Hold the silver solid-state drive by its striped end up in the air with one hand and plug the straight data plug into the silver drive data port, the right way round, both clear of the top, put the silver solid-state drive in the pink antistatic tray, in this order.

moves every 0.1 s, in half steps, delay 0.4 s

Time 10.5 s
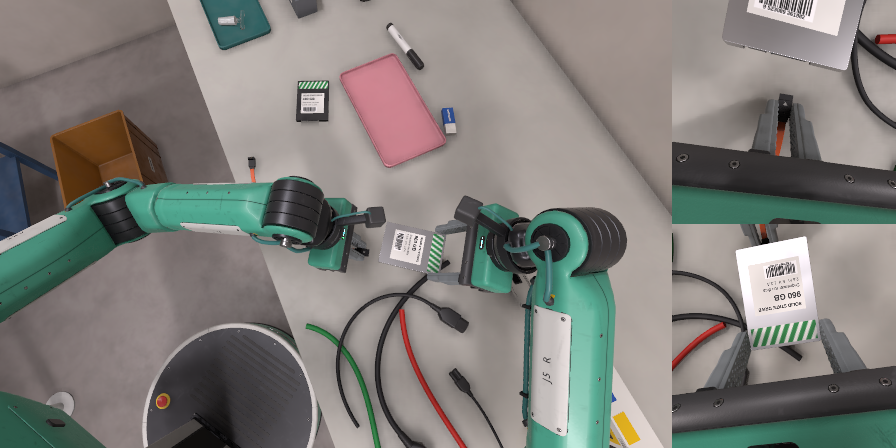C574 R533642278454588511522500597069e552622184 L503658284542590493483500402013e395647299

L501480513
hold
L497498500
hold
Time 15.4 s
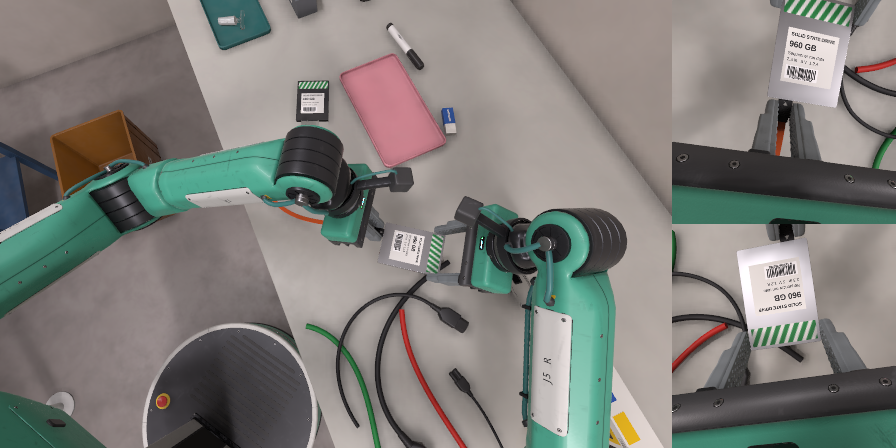C574 R532642278453588510522500598069e552623184 L510643289542590487478496403013e404635302

L489478503499500499540
R496498507500502500500 L480464505500500500540
R494498531500512500500 L470450506500500500530
R493500556500524500500 L457444507e490484515
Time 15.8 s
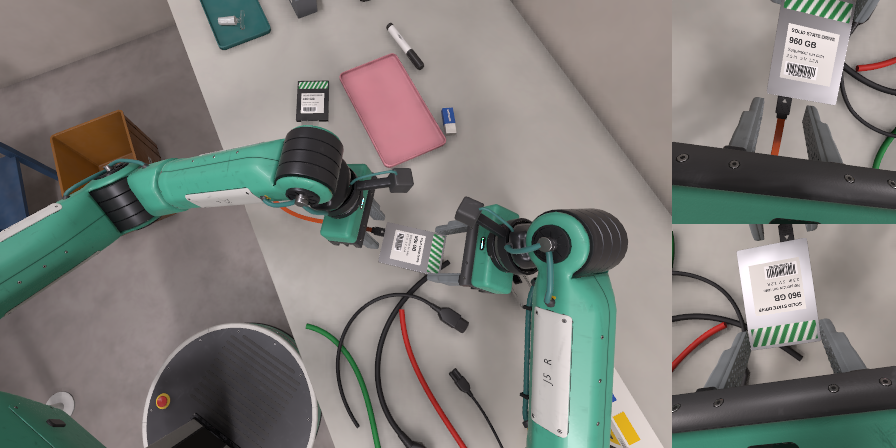C574 R533642278454588511522500597069e553622183 L509643289541590487478496403050e404635302

R492502579500532500500 L443442510e475482523
R492502590503536500500 L432446510e456466541
R492502596503538500500 L426446509e443446554
R492502596503538500500 L430452508e445450547
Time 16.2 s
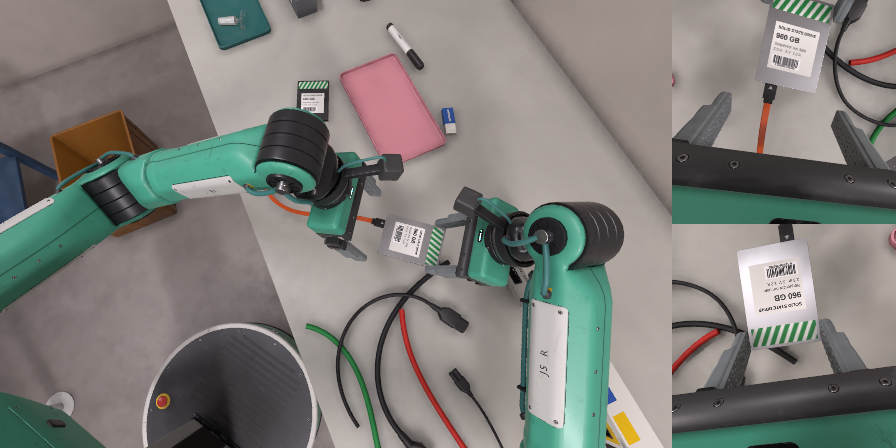C574 R532642283455588514529500596069e552623186 L505634290542590487478496403110e403633304

R493502595501538499500 L443462504e454456536
R493504595500538500500 L459472503e463462527
R495504596503538500500 L477484502
R495506596503538500500
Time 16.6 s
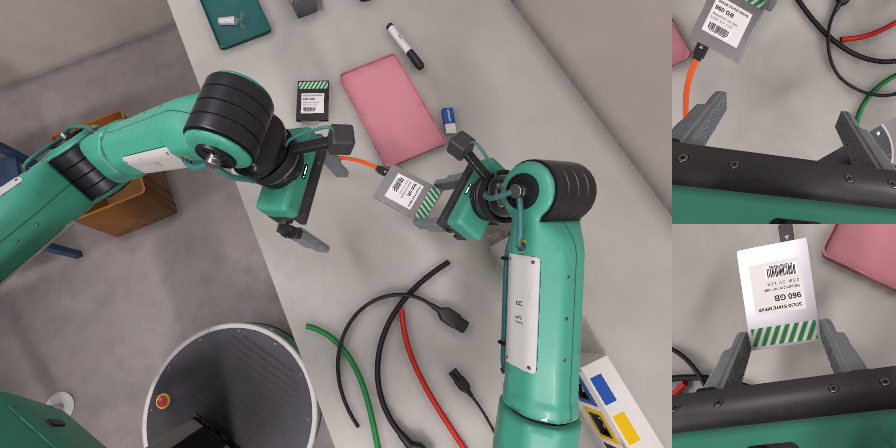C574 R531644303459588525553500585069e548623198 L490622293542590487478496403110e393626313

R495514590503538500500
R494522583501536499500
R495534568501528499500
R497542552503522500500
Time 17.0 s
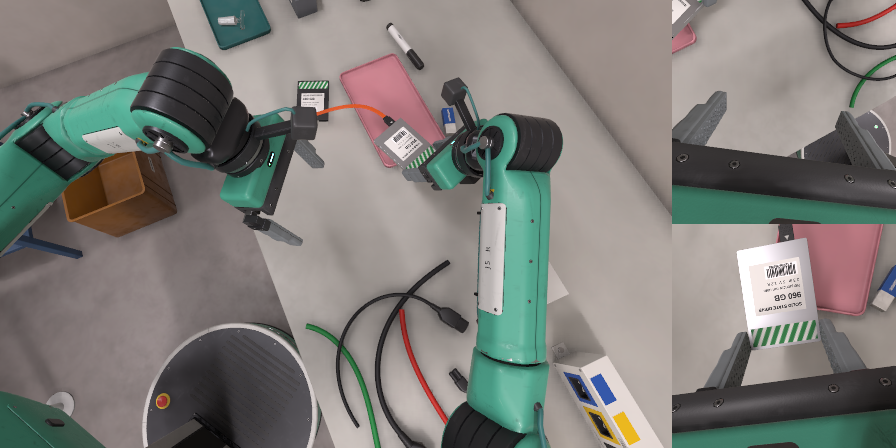C574 R530645324468588536575500567069e541621212 L483618293542590487478496403110e385618319

R498540535503516500500
R498530521501510499500
R498514507
R499502499500502500500
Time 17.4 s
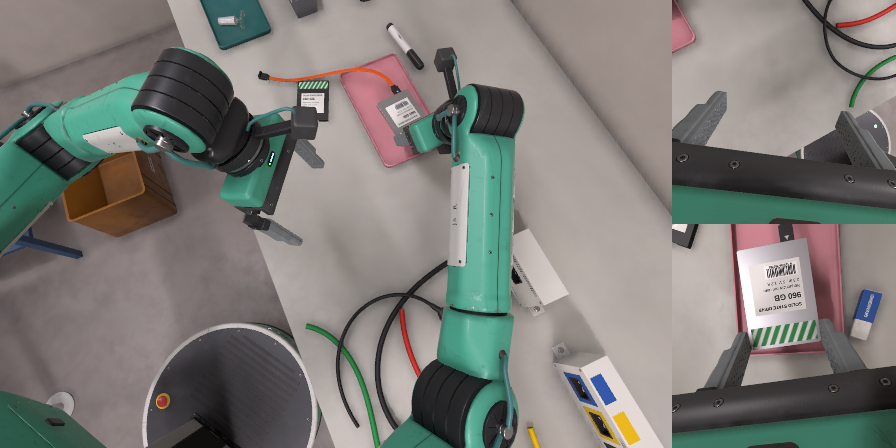C574 R529652341477588542588500547069e532618225 L483618293542590487478496403110e385618319

hold
hold
hold
hold
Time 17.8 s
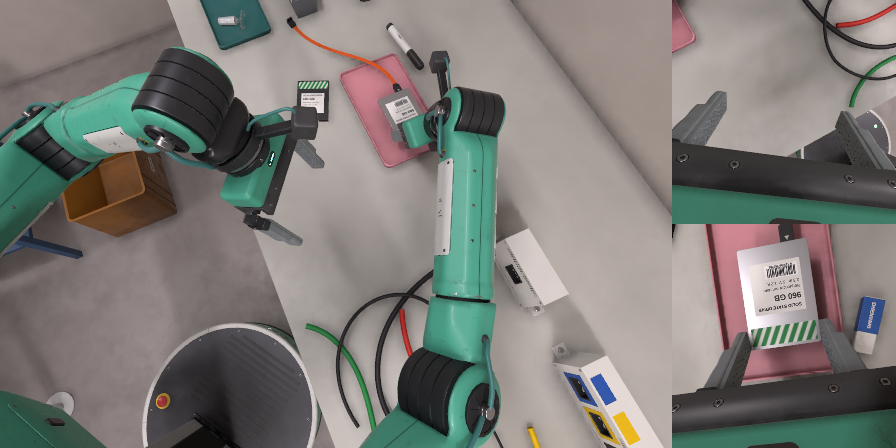C574 R529658345480587544591500542069e528620228 L483618293542590487478496403110e385618319

hold
L500498497
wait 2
R496508498
R492520497
R490526495500498500500
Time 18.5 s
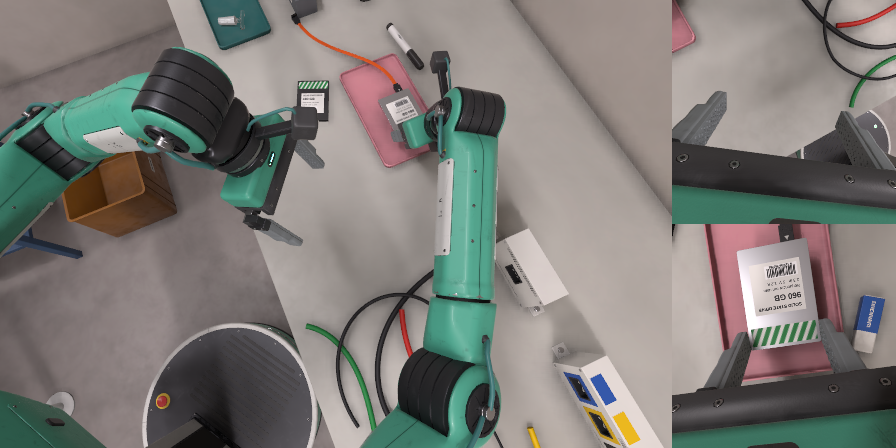C574 R529658345480587544591500541069e528620228 L483618293542590487478496403110e385618319

R493524496
R496518496
R497510497
hold
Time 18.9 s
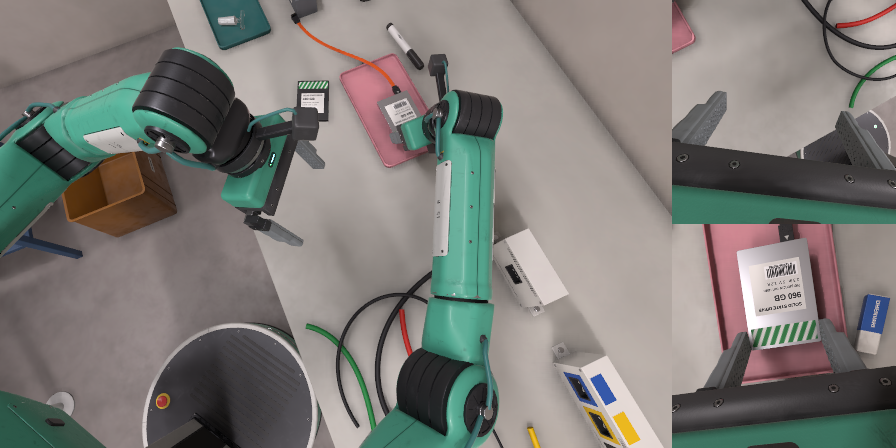C574 R528660345480588544591500541069e528621228 L484618293542590487478496403110e385618319

hold
hold
R499502499500500500510
R499502499500500500506
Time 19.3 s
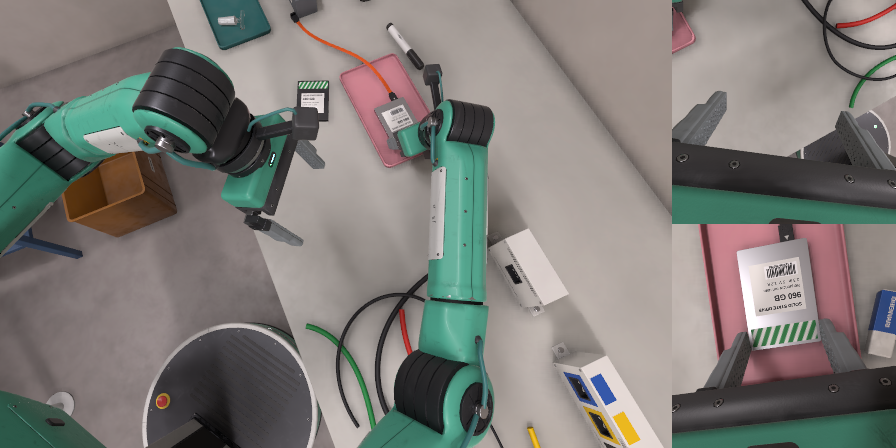C574 R527664345479587544591500542069e527623228 L484618293542590487478496403110e385618319

hold
hold
R500492497
R500478497
R500456494500500500509
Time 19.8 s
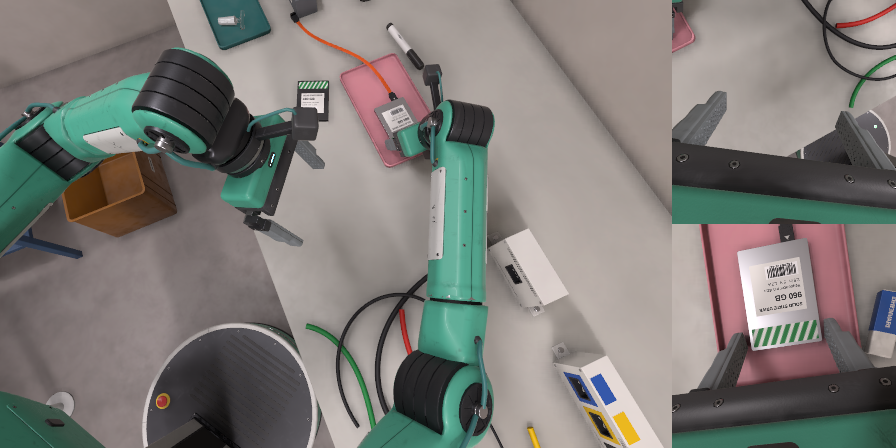C574 R527664345479587544591500542075e527623228 L484618293542590487478496403110e385618319

R502436487
R506424480500500500532
R509418475
R508426476e513478496
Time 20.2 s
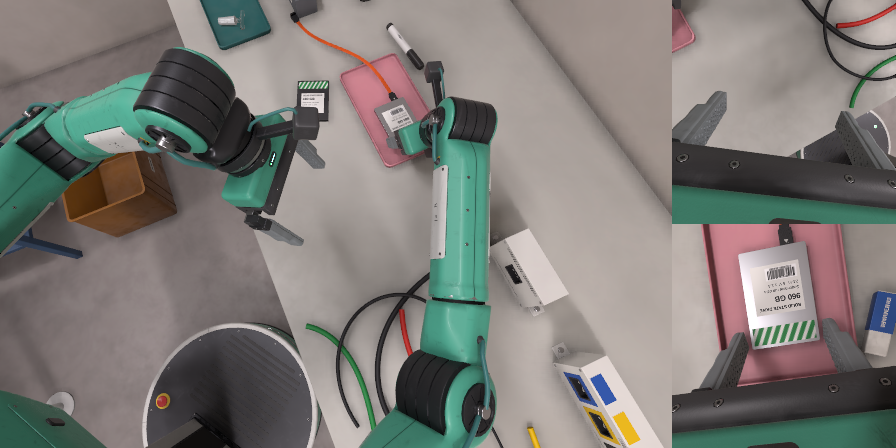C574 R528661345479587544591500542075e528622228 L484618293542590486478496403110e385618319

R506442480
R502462487
R500482494
hold
